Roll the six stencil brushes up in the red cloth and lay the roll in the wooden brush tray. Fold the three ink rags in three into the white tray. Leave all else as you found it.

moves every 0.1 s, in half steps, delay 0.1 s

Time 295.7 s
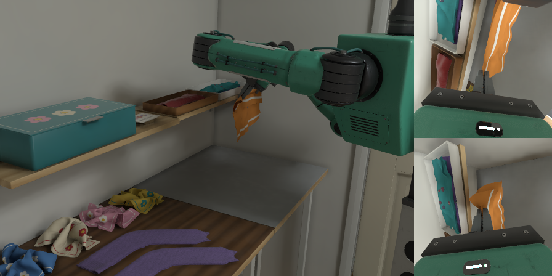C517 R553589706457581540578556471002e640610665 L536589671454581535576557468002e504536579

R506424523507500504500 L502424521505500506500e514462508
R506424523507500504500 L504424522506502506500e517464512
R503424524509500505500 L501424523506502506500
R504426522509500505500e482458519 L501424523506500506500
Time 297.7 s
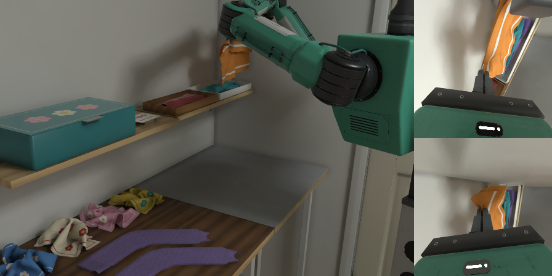C517 R542539738451570551573566480002e626569681 L524539705446572544569568473002e523515592

R501498498
hold
hold
hold
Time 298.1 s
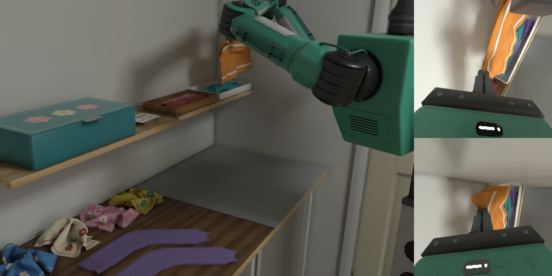C517 R542539738451570551573566480002e626569681 L524540705446572544569568473002e523515592

hold
hold
hold
hold
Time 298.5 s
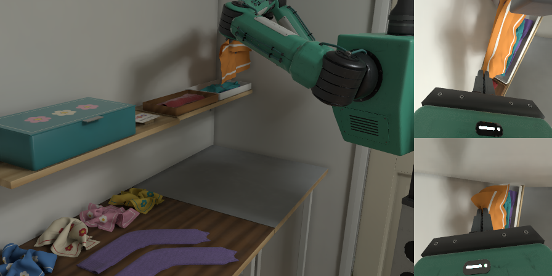C517 R542539738451570551573566480002e626569681 L524540705446572544569568473002e523515592

hold
hold
hold
hold
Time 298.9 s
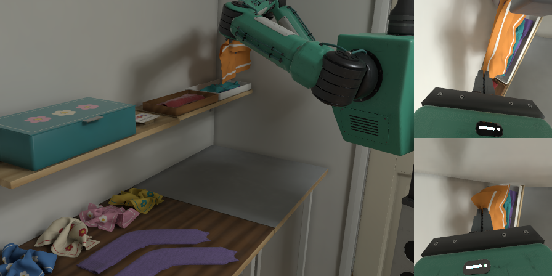C517 R542539738451570551573566480002e626569681 L524540705446572544569568473002e523515592

hold
hold
hold
hold
R499500498e491500495 L499498496
